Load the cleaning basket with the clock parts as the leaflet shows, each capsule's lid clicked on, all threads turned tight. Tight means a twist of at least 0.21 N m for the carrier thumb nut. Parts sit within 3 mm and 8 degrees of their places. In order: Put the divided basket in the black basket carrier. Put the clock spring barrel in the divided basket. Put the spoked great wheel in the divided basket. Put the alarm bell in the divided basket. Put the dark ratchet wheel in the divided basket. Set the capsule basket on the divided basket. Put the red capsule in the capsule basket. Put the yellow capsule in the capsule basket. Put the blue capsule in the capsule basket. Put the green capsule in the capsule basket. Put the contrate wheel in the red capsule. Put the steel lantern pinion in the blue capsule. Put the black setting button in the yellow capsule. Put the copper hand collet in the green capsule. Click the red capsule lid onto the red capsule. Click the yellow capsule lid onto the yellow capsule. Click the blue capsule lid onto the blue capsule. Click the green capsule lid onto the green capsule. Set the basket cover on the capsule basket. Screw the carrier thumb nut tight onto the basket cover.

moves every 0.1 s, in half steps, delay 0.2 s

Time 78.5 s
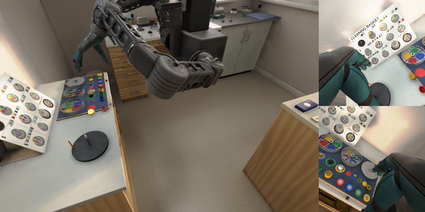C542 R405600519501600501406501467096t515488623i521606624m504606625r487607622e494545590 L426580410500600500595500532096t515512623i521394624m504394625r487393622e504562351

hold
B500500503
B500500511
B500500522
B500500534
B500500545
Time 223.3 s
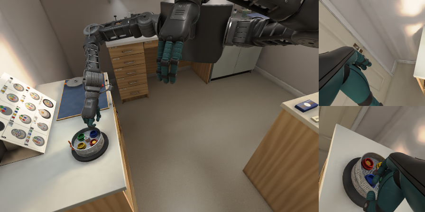C542 R415649387493600498488497401009t517530606i517564608m506543574r490540566e401574497 L506550345500600500542500591096t515512623i521394624m504394625r487393622e603532360

R495518611500472510500
R495518611500474510500
R495516613500474510500
R495518613500474510500e539446564
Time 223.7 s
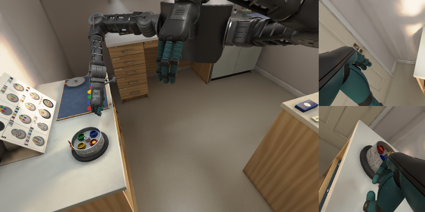C542 R414653411485599496509497400009t517530606i517564608m506543574r490540566e406564517 L506550345500600500542500591096t515512623i521394624m504394625r487393622e603532360

R496520606502478508500
R497522594501482506500
R497530569501488504500
R498534540500494502500
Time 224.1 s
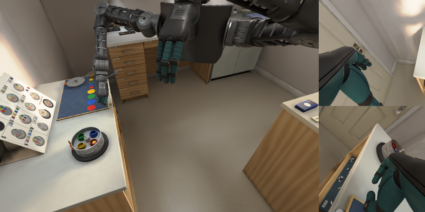C542 R413656435479597492527498404009t517530606i517564608m506543574r490540566e413552531 L506550345500600500542500591096t515512623i521394624m504394625r487393622e603533360

R500524516
R501510504
hold
hold
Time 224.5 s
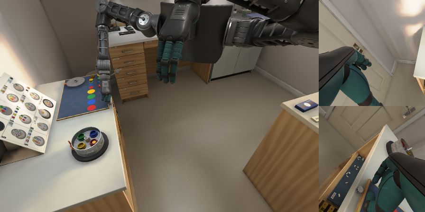C542 R412662445477597491533499406009t517530606i517564608m506543574r490540566e415549532 L506550345500600500542500591096t515512623i521394624m504394625r487393622e603533360

R505516503t500499500
R509532504
R508534500
R506528499
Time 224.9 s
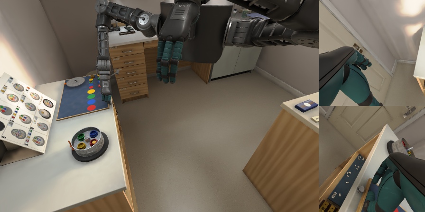C542 R412663445477597491533499406009t517530606i517564608m506543574r490540566e415550533 L506550345500600500542500591096t515512623i521394624m504394625r487393622e603533360

R502516500
hold
hold
hold
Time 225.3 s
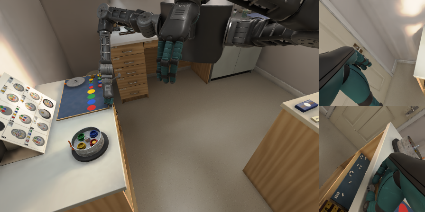C542 R414669445477597491533499406009t517529606i517565608m506543574r490540566e414557533 L506550345500600500542500591096t515512623i521394624m504394625r487393622e603533360

Rt500505500i501494500
hold
Ri501494500
Rt500502500i500494500
Rt500499499i500498498r500500499
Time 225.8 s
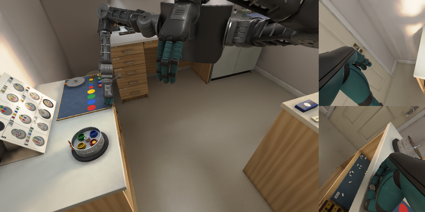C542 R414669445477597491533499406003t517533607i518560609m506543574r490540566e415557533 L506550345500600500542500591096t515512623i521394624m504394625r487393622e603533360

Rm500500498r500500497
Rt501503498i501497498m500500497
Rm500500497r500500497
R500488500m500500497r500501498
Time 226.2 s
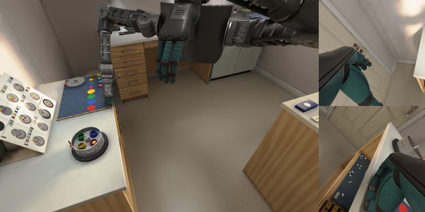C542 R414669445477597491533499406004t517532606i518558607m506543573r490540564e415557533 L506550345500600500542500591096t515512623i521394624m504394625r487393622e603533360

R500468500r500501498
R500450490500502500500t500501500m500501498
R499438471500506500500
R500446461500514500500
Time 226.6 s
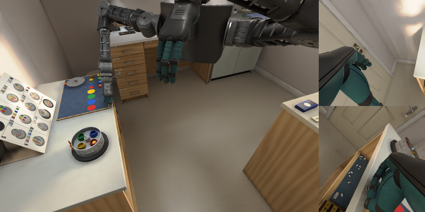C542 R414665445477597491533499406001t518534606i519557608m506543569r490541561e415554534 L506550345500600500542500591096t515512623i521394624m504394625r487393622e603533360

R500466461500526500500
R500482461500536500500
R500490461500538500500
R500494461500538500500
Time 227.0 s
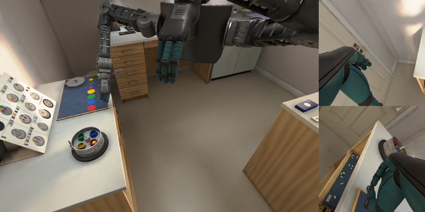C542 R414655438476597495519500402002t518534606i519557608m506544568r490541561e417554536 L506550345500600500542500591096t515512623i521394624m504394625r487393622e603533360

R501494463498538500500
R499494463498540500500
R499494465500538500500
R499496465500538500500
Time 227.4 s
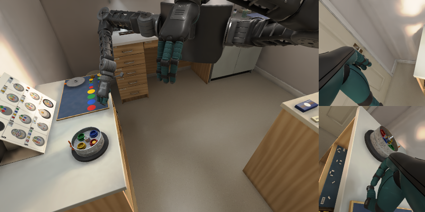C542 R413654430476597501491499400002t518534606i519557608m506544568r490541561e414562533 L506550345500600500542500591096t515512623i521394624m504394625r487393622e603533360

R500496467500538500500
R500496467500538500500
R500494467500538500500
R500494467500538502500
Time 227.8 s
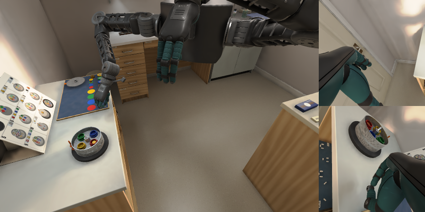C542 R413653423477597508463499407002t518534606i519557608m506544568r490541561e408565522 L506550345500600500542500591096t515512623i521394624m504394625r487393622e603533360

R499496469500538502500
R500496469500538500500
R499496469500538500500
R499496469500536500500
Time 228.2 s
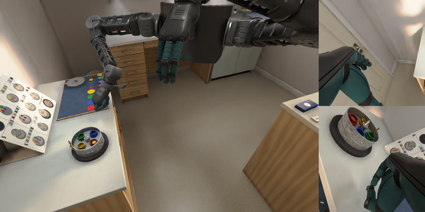C542 R413652416480597514439499421002t518534606i519557608m506544568r490541561e403568507 L506550345500600500542500591096t515512623i521394624m504394625r487393622e603533360

R499494469500538500500
R500496469500538500500
R500496469500538500500
R499496469502538500500e501502432
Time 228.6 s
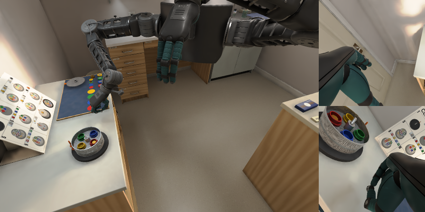C542 R413651410485597519419499441002t518534606i519557608m506544568r490541561e400570493 L506550345500600500542500591096t515512623i521394624m504394625r487393622e603533360

R499496469502536500500e504498433
R499494469500536502500e507500436
R499496471500538502500e509500438
R499496469500538500500e511504444
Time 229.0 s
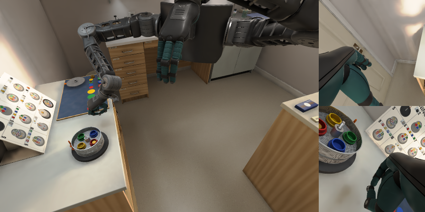C542 R413650404491597523406499465002t518534606i519557608m506544568r490541561e401570479 L506550344500600500542500591096t515512623i521394624m504394625r487393622e603532360

R498494468500538500500
R499494469500538500500
R499496469500536500500
R498496468500536500500
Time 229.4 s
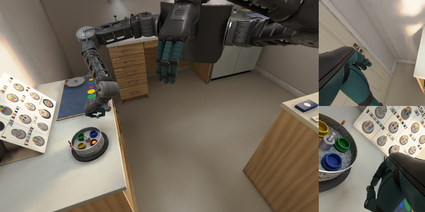C542 R413649397497597524400499493002t518534606i519557608m506544568r490541561e403572467 L506550345500600500542500591096t515512623i521394624m504394625r487393622e603532360

R498494468500538500500
R498494468500538500500
R498496466500538500500e521500453
R499496465500538500500e525488444
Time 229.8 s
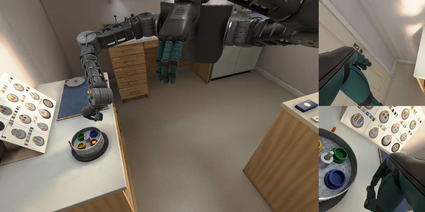C542 R413648390504597524402499521002t518534606i519557608m506544568r490541561e407574457 L506550345500600500542500591096t515512623i521394624m504394625r487393622e603532360

R499494463500536500500e527482444
R499496461500536500500t500502498i500499500e530480445
R498500459498536500500e533490444
R497508462498528500500
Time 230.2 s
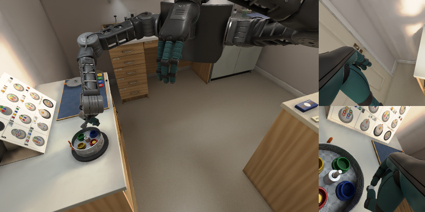C542 R413647383510597523412499547002t518534606i519557608m506544568r490541561e412573446 L506550345500600500542500591096t515512623i521394624m504394625r487393622e603532360

R499522471
R500526484
hold
hold
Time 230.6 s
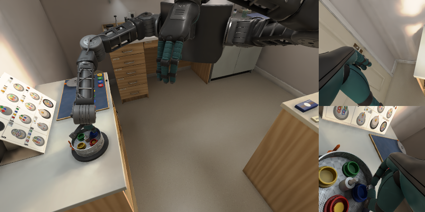C542 R413650376514597520420499560001t518534606i519558608m506544568r490541561e419573436 L506550344500600500542500591096t515512623i521394624m504394625r487393622e603532360

hold
hold
R502506500
R502512501
